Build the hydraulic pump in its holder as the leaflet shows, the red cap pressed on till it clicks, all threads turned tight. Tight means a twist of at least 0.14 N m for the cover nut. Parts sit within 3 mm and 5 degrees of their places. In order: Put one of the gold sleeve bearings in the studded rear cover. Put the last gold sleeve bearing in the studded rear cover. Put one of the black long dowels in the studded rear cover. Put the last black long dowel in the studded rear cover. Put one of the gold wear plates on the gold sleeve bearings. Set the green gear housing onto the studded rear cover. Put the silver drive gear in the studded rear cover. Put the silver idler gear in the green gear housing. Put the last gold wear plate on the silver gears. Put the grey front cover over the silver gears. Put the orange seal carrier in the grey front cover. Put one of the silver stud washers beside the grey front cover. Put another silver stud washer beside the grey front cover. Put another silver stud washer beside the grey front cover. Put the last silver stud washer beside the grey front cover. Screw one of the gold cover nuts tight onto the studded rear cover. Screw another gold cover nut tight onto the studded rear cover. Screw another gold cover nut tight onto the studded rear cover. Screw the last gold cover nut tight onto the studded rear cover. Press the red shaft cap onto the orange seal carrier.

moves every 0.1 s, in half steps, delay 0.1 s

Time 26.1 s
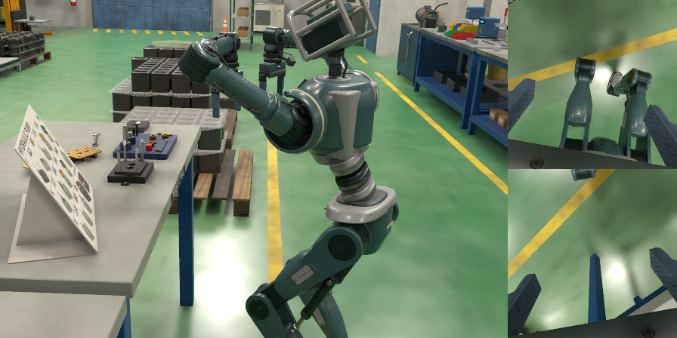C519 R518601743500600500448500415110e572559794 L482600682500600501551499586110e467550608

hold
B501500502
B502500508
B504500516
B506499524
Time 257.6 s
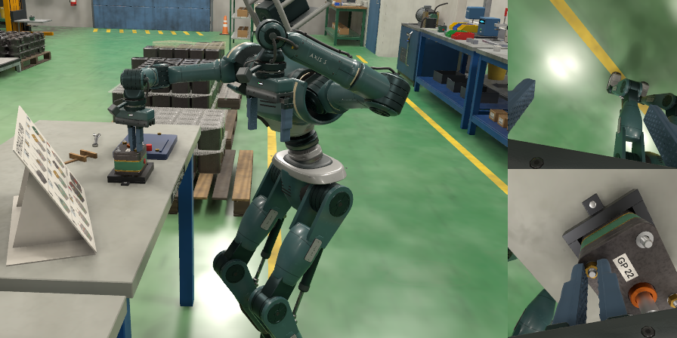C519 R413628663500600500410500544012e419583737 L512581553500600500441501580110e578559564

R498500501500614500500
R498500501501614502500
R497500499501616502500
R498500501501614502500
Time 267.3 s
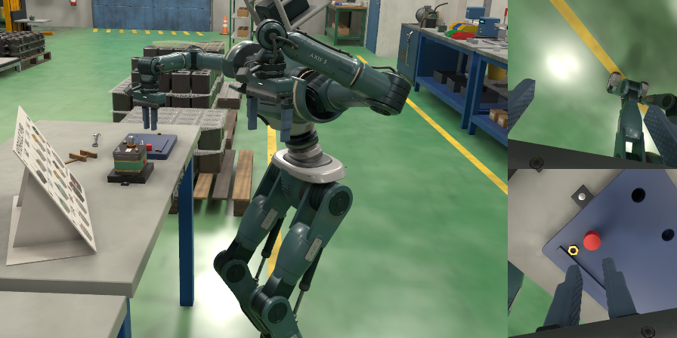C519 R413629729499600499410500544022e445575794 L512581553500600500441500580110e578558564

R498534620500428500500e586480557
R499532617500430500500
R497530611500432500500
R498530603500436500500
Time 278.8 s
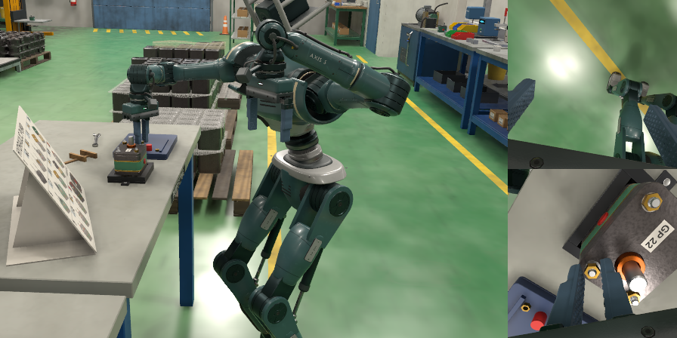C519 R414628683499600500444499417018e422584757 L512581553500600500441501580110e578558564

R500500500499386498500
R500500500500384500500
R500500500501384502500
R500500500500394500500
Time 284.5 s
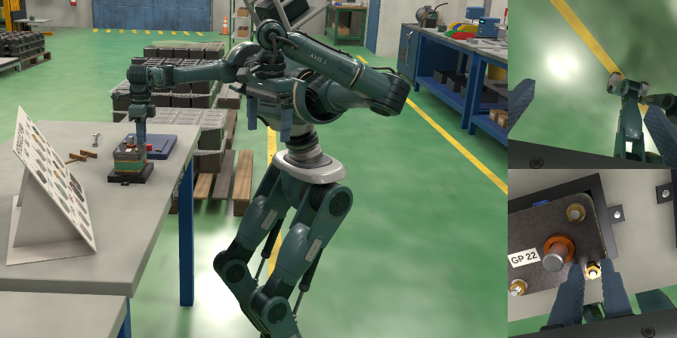C519 R414628683500600500495500600018e422587756 L512581553500600500441501580110e578558564

R500500500500384500500
R500500500500386500500
R500500500500386500500
R500500500500386500500e499488503
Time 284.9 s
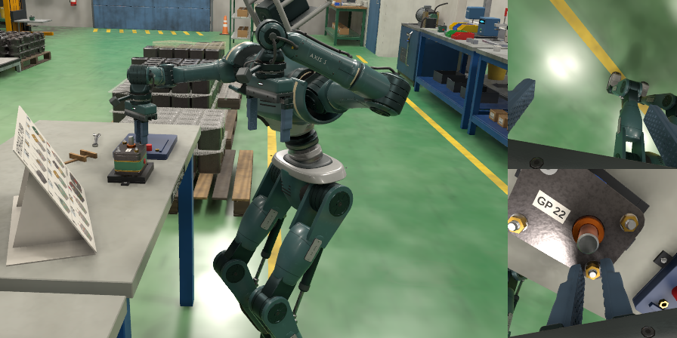C519 R414628683500600500421499561018e422586756 L512581553501600500441501580110e578558564

R500500500499386498500
R501500502499386498500
R498500501500384500500
R500500500500384500500
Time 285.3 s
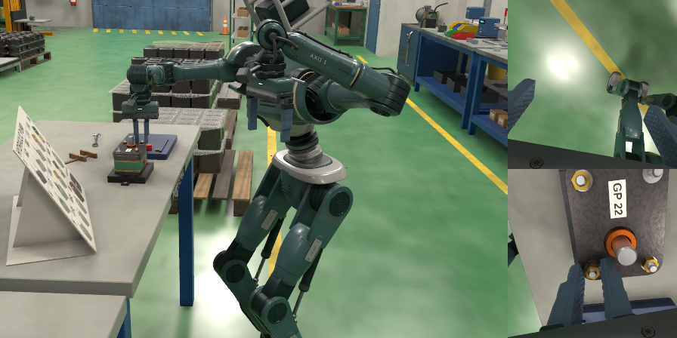C519 R414628683500600500402500479018e422584757 L512581553501600500441501580110e578558564

R500500500500384500500
R500500500500384500500
R500500500500384500500
R500500500500386500500
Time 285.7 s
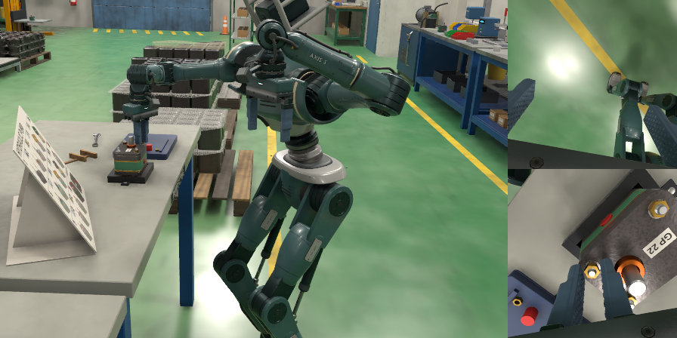C519 R414628683500600500454500411018e422584757 L512581553500600500441501580110e578558564

R500500500500386500500
R500500500500384500500
R500500500500394500500e499488503
R500500500500434500500
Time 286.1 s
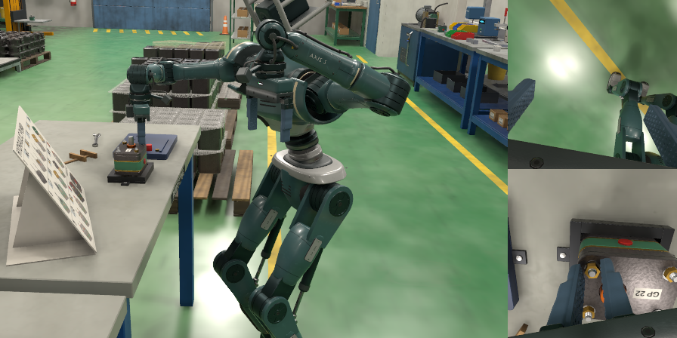C519 R414628683500600500538500408018e422583757 L512581553500600500441501580110e578558564

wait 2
R500500500500500500500
hold
R500500500500500500482
hold
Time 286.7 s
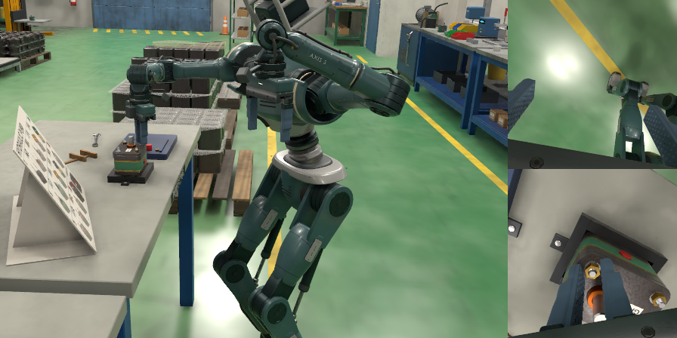C519 R414628683500600500564500423018e422582758 L512581553500600500441501580110e578559564

hold
hold
R500500500500508500500
R500500500500548500500
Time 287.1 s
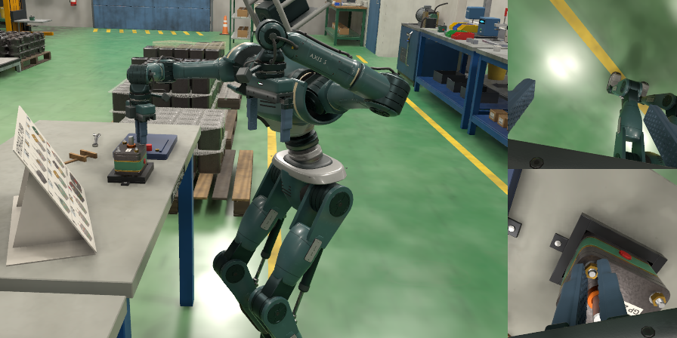C519 R414628683500600499564500423012e422582758 L512581553500600500441501580110e578559564

R500500500500592500500
R500500500500612500500
R500500500500614500500
R500500500500614500500
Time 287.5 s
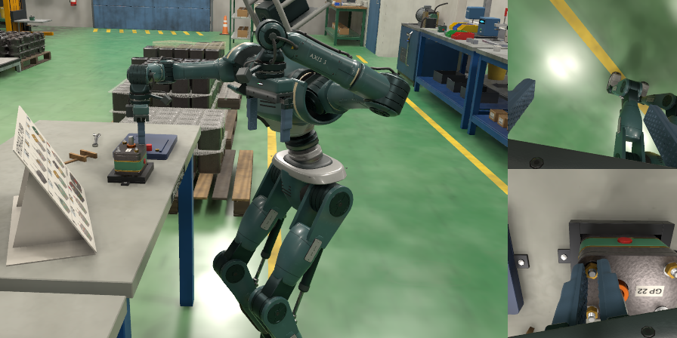C519 R414628683500600500511500401012e422582758 L512581553501600500441501580110e578559564

R500500500500614500500
R500500500500616500500
R500500500500614500500
R500500500500616500500
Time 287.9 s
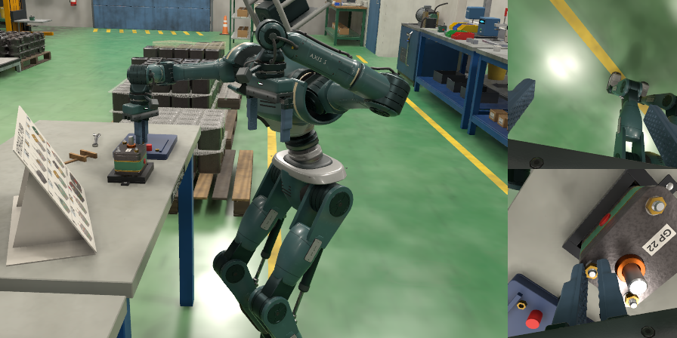C519 R414628683500600500432500427012e422584757 L512581553500600500441501580110e578559564

R500500500500616500500
R500500500500616500500
R500500500500616500500
R500500500500614500500
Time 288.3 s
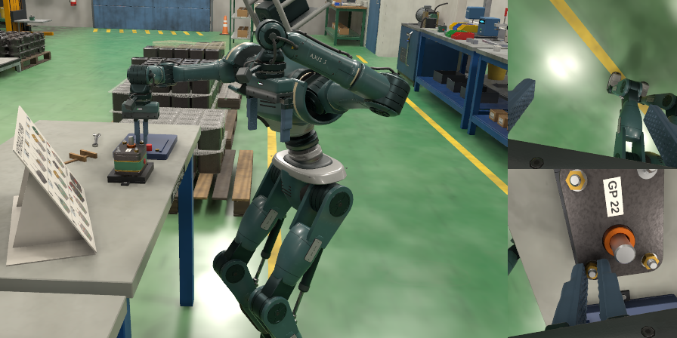C519 R414628683500600500400500507012e422585757 L512581553500600500441501580110e578559564

R500500500500614500500
R500500500500616500500e500498500
R500500500500616500500
R500500500500614500500
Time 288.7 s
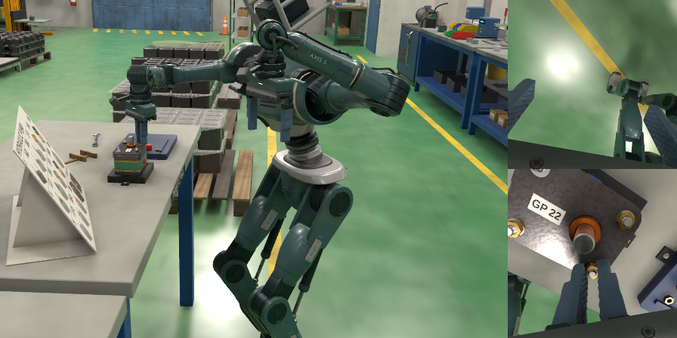C519 R414628683500600500441500581012e422586757 L512581553500600500441501580110e578558564

R498500501500614500500
R498500501500614500500
R498500501500614500500
R500500500500614500500
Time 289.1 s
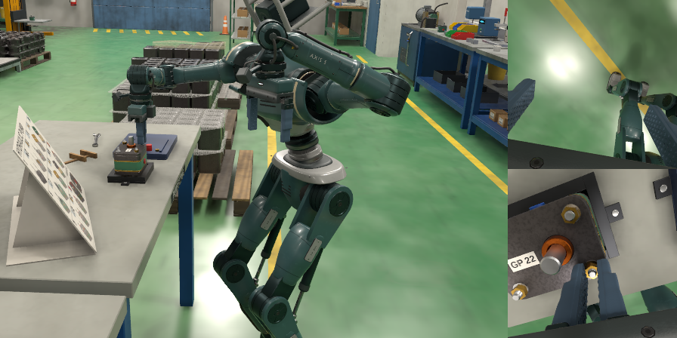C519 R414628683500600500524500597012e422587757 L512581553500600500441500580110e578558564

R500500500500616500500
R500500500500616500500
R500500500500606500500
R500500500500566500500
